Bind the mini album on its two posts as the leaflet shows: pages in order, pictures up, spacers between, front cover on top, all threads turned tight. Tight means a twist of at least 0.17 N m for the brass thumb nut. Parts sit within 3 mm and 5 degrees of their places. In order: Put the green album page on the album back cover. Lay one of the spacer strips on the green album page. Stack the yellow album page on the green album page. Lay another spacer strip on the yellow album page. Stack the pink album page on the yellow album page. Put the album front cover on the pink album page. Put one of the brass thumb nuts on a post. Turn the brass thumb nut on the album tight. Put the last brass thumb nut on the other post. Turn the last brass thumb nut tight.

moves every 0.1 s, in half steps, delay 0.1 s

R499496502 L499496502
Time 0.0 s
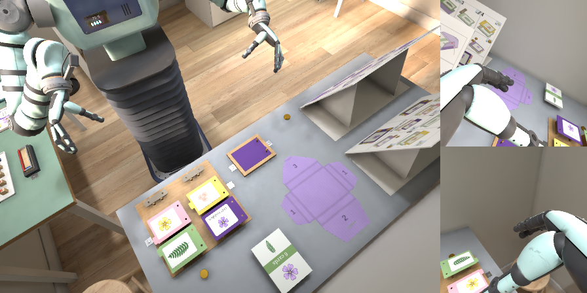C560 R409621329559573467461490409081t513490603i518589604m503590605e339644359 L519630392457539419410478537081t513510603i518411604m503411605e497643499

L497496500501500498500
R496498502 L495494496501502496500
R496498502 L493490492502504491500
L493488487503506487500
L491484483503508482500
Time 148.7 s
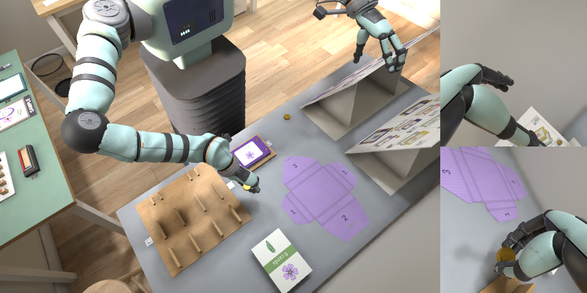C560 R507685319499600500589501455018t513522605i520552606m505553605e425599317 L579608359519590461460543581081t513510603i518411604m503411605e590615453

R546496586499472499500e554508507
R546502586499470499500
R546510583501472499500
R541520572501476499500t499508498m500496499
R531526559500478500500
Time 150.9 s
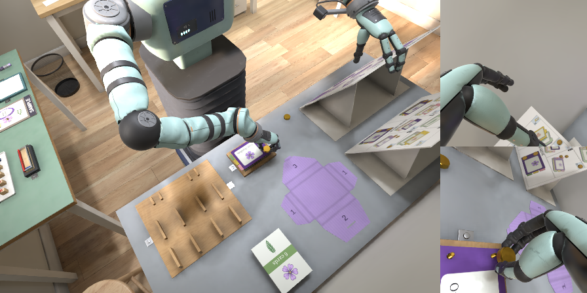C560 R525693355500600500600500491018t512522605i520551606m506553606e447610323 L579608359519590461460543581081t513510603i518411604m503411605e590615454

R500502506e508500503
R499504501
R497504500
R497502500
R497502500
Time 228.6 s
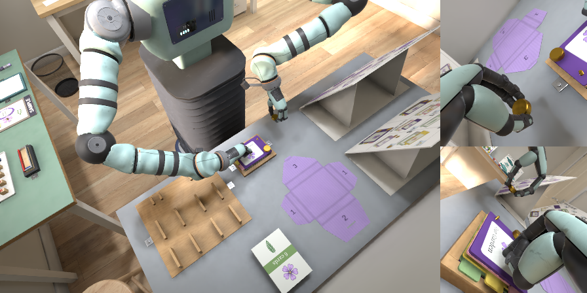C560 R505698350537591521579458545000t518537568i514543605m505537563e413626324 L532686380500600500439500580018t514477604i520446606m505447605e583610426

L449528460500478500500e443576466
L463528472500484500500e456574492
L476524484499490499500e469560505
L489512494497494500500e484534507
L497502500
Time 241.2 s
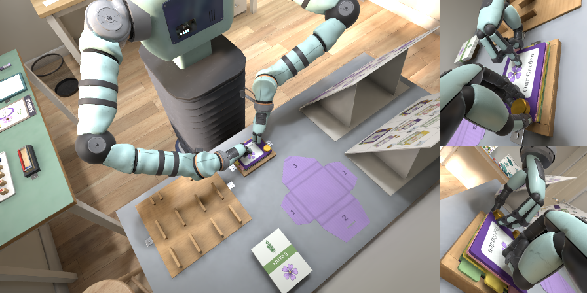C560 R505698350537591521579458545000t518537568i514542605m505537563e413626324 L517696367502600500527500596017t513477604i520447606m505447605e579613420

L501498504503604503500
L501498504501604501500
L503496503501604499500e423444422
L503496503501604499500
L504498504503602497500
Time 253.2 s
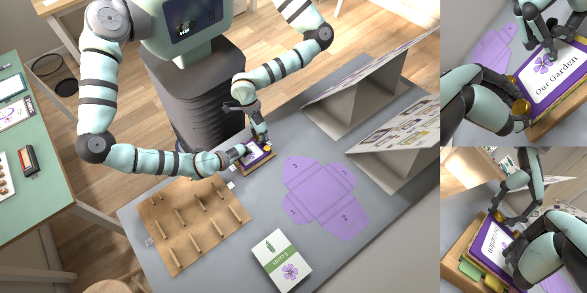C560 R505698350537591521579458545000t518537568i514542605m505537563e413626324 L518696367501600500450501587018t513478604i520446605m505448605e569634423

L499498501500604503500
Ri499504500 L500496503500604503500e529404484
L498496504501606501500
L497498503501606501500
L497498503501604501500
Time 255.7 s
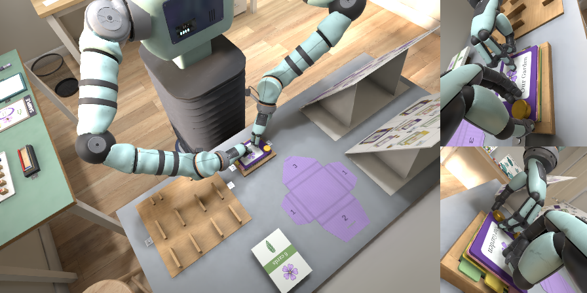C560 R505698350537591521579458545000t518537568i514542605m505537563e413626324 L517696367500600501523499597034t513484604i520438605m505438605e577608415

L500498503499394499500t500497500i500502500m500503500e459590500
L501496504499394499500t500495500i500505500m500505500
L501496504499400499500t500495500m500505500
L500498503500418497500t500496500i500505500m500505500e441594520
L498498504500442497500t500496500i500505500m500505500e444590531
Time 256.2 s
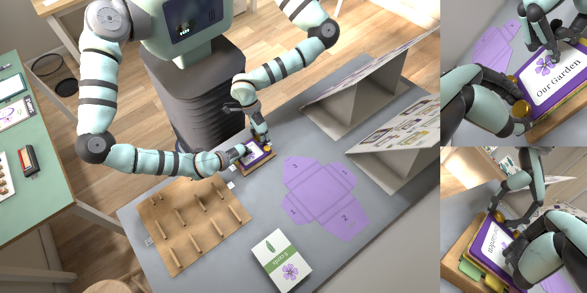C560 R505698350537591521579458545000t518537568i514543605m505537563e413626324 L518696367499600500432499573026t513480604i520442605m505442605e566632417

L501498504500468497500t500501500i500505500m500505500
Li500505500m500505500
L501498504i500505500m500501500
Lt501498500i500501500m500501500
L500498503499502499500t501493499i499502499m500503498
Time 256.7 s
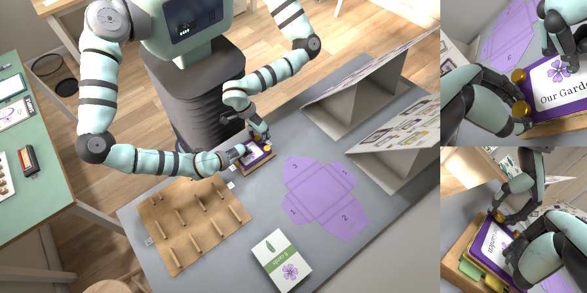C560 R505698350537591521579458545000t518537568i514543605m505537563e413626324 L518696367500600500415500552021t512481605i520447606m505447606e559643421

L500498503500520500500t501489498i499504498m500505498e511502514
L501496504500544500500t501488497i499506498m500506497
L500496506500570500500m500505498
L500496503500590500500i499507498m500506498
Ri500503500 L500496503500602500500t499491498e571406499
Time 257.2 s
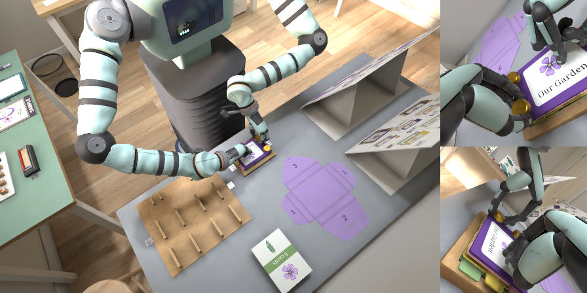C560 R505698350537591521579457545000t518537568i514543605m505537563e413626324 L518696367501600500435500576017t514477604i520447605m505448605e565639422

Ri500503500 L498496504500604503500
Ri500503500 L498496504501604501500e547402494
Ri499503500 L500496506501606501500
Ri499503500 L500496506501606501500e509396463
Ri499503500 L500496506503604503500
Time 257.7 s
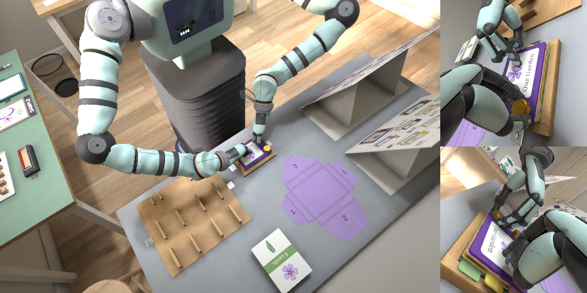C560 R505698350537591521579458545000t518537568i514542605m505537563e413626324 L517696367501600499526500596017t512477604i520447605m506447606e579614421

L500496506503604503500
L501496504501604501500
L501496504501604499500e421440420
L501496504503602497500t503491498
L503496506503602497500
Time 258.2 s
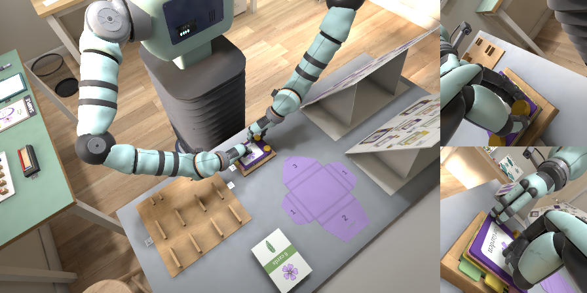C560 R505698350537591521579457545000t518537568i514543605m505537563e413626324 L517696367500600498595501531017t511477604i520447605m506447606e567592402

L503496506503598500500t502493498i499505499m500505498e442512462
L503496506503578500500t500497499i500502499m500502499e464522479
L504496504501550499500t499500500i500499500m500499500
Ri500502500 L501496504501508499500t500501500m500499500
Ri500502500 L501496504501466499500t501502500i500498500m500499500
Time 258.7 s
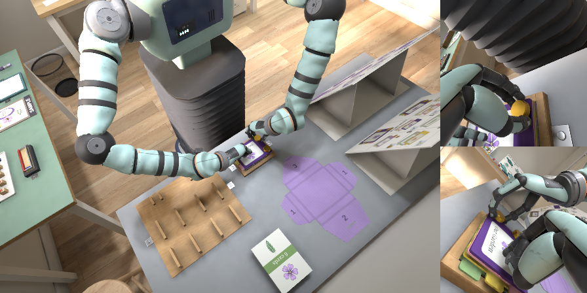C560 R505698350537590521579457545000t518537568i514543605m505537563e413626324 L518696367500600499589500454019t511478604i521446605m506446606e554593393

Ri500502500 L500498503500430500500t501503500i500498500m500498500
L500498503499406501500t501506500i500493500m500493499
L499498501499396501500t501505500i500493500m500491499
Ri499503500 L499496501499394501500t501503500m500492499
Ri499503500 L499496501499392501500m500496500
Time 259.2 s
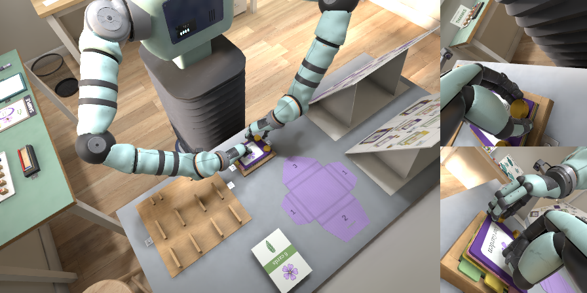C560 R505698350537591521579458545000t518537568i514542605m505537563e413626324 L518696368501600500599499516030t511483604i520441605m506439605e565591400

Ri499503500 L499496501500392503500m500501500
L500496503500394503500
L503496503500394500500e533584557
L503496503499392499500e510590543
L500496503497392500500
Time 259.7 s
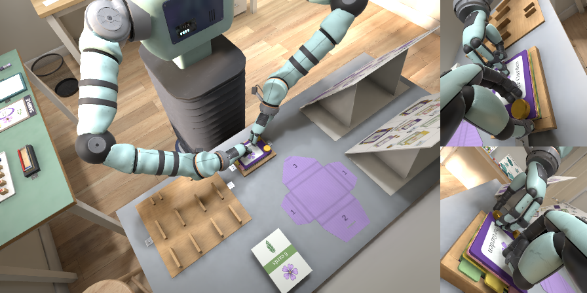C560 R505698350537591521579458545000t518537568i514542605m505537563e413626324 L517696367500600501541499591034t512484604i520438605m506437605e578605415

L500496503497392500500e473594512
L501498504499394499500t500497500i500503500m500502500
Ri499504500 L501498501499394499500t500495500i500506500m500505500e445590497
Ri499503500 L500496503499400499500e433596508
L498496504499418499500t500496500i499506500m500505500e433602528
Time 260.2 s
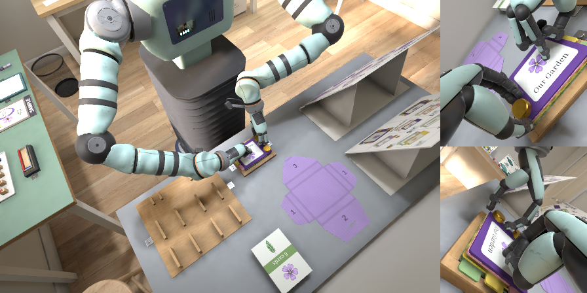C560 R505698350537591521579458545000t518537568i514542605m505537563e413626324 L518696367499600500446500584030t512482604i521440605m506439605e569630418

Ri499503500 L501498504500440497500t500496500i499506500m500505500e437592538
L503498506500468497500i500506500m500505500
Lt500499500i500501500m500505500
Lt500501500m500505500
L501498504500498500500t501497499i499504498m500501499
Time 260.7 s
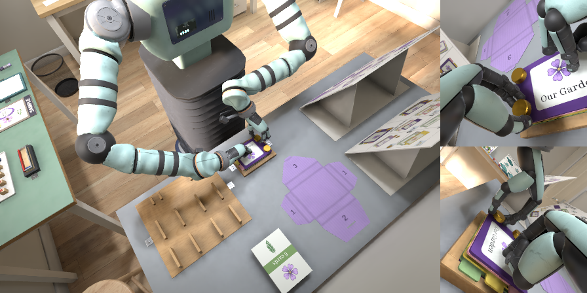C560 R505698350537591521579458545000t518537568i514543605m505537563e413626324 L518696367500600500415500553020t512478605i521446606m506446605e557647424

Lt501492498i499507498m500502498
L500498503500502500500t501491498e501502504
L501496501500522500500e514496509
L501496501500544500500
L500496500500570500500t500492498
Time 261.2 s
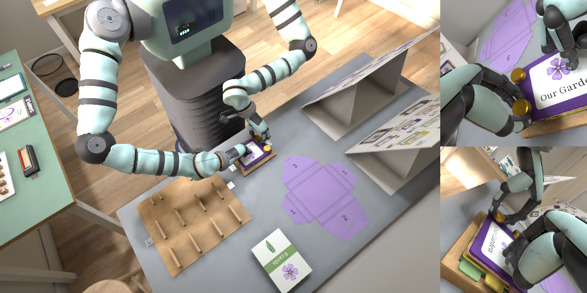C560 R505698350537591521579457545000t518537568i514543605m505537563e413626324 L518696367500600500418500558018t513477604i520447606m506447604e558647425

L500496500500590500500t500491498i499507498m499503499
L500496503499600501500t501490497e575402498
L500496503500604503500i499507498
L500496503501606501500
Ri499504500 L498496504501606501500t501490498e533400480
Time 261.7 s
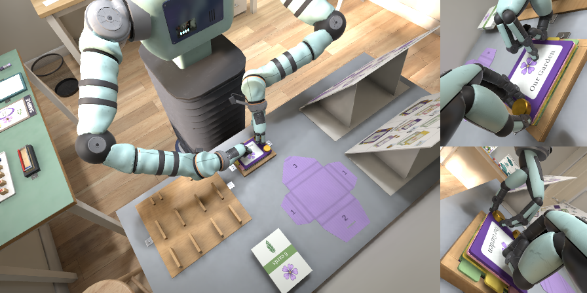C560 R505698350537591521579458545000t518537568i514542605m505537563e413626324 L518696367501600500487501599017t512477604i520447606m505447604e576626424

Ri499504500 L498496504501604501500
Ri499504500 L498498504501604501500
Ri499504500 L498498504501604501500
Ri499504500 L500496503501604501500
Ri499504500 L503496503503602500500e408426406
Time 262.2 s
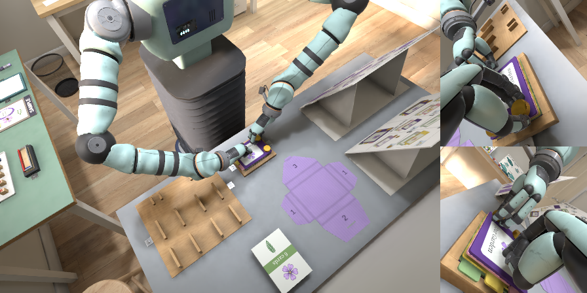C560 R505698350537591521579458545000t518537568i514542605m505537563e413626324 L517696367500600498576501565017t511476604i520447605m505446605e576599412

Ri499504500 L501496504503602497500
L501496504503602497500e421490443
L501496504503598500500t502493498i499506498e443516463
Ri500503500 L503496506503580500500t501498500i500502500m500501500e465522481
Ri500502500 L503496506501552499500t500501500i500499500m500499500e483522491
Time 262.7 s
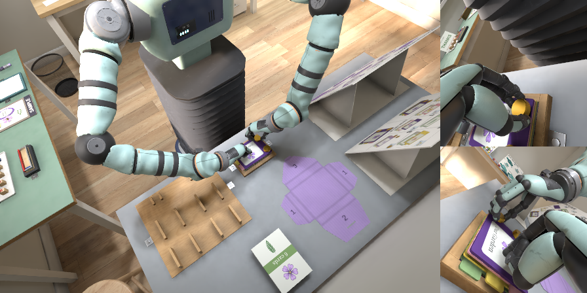C560 R505698350537590521579457545000t518537568i514543606m505537563e413626324 L517696367499600499597500474017t511476604i521446606m505446605e556591394

Ri500502500 L501496504500508497500t500501500i500499500m500499500e513516507
L500498503501466499500t500502500i500498500m500498500
L500498503500430500500t500502500i500498500m500498500
Ri499502500 L500496503499408501500t501506500i500493500m500494500
L499496501499398501500t501505500m500493500
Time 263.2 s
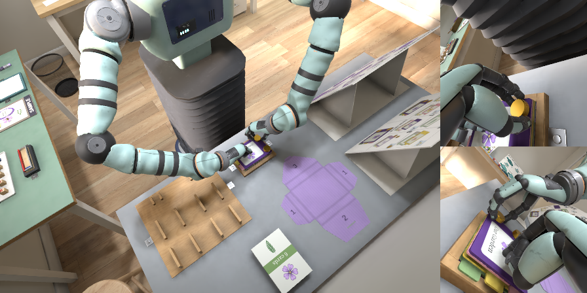C560 R505698350537591521579458545000t518537568i514542605m505537563e413626324 L518696368501600500598499479022t511479604i521444606m505443605e560593396

L499496501499394501500i499495499
L499496501499394501500t501502500m501498500
Ri499503500 L499496501499394501500
L500498503499394501500
L501498504499392501500
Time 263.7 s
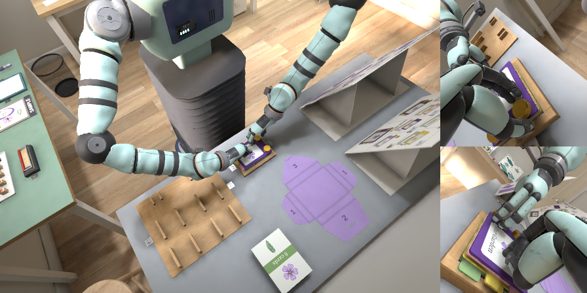C560 R505698350537591521579458545000t518537568i514542605m505537563e413626324 L517696367501600500573500568034t512484604i520438605m505437605e573596408

L503498503500392500500
L501496501500394500500e492592524
L500496503499394499500
L500498503499394499500t500497500i500502500m500503500e460590502
L500498503499396499500t500495500i500504500m500505500
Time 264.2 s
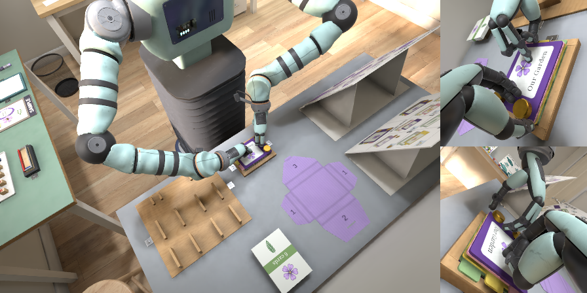C560 R505698350537591521579458545000t518537568i514542605m505537563e413626324 L518696367499600501482499598034t512484604i520437605m506437605e575619417

Ri499503500 L498496504497402497500t500495500m500505500
L498496504499420496500t500495500i500504500m500505500e437598524
Ri499503500 L500498503500442497500t500496500i500504500m500505500e441592537
L501500504499468499500t500501500i500504500m500505500
L501498504499488499500i500504500m500505500
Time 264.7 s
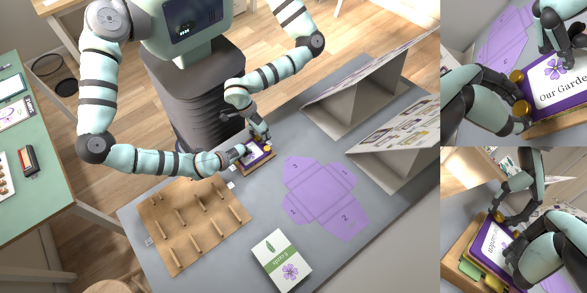C560 R505698350537591521579458545000t518537568i514543605m505537563e413626324 L518696367500600500417500556023t512479605i520443605m506444605e560643421

Li500504500m500503500
Lt501501500i500504500m500500499
L500498503500504500500i500502500
L500498503500522500500t501495500i500501500m500503499e514498512
L500498503500544500500t501491498i499503499m499506499
